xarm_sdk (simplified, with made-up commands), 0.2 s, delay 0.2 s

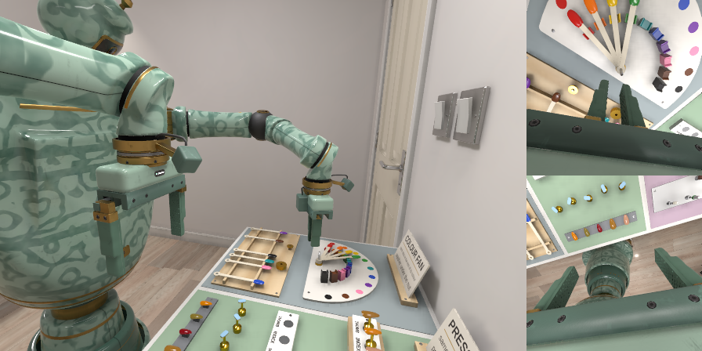R 385 -141 180, 0 0 -100, 0 -100 0, 110. L 569 199 65, 1 0 -100, 42 -91 0, 18. Base. Camera 653 -420 366, -32 92 -23, 94 34 2
right.set_servo_cartesian([385.4, -140.7, 179.7, -180.0, 0.1, 0.0])
right.set_gripper_position(850)
left.set_servo_cartesian([569.2, 198.6, 65.2, 179.8, -0.3, 25.0])
left.set_gripper_position(140)
base.move(0.0, 0.0, 0.0)

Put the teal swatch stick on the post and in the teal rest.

right.set_servo_cartesian([385.3, -140.7, 179.8, -180.0, 0.0, 0.0])
left.set_servo_cartesian([484.3, 169.2, 64.9, 179.7, 0.3, 15.3])
base.move(-0.1, 0.1, 0.0)
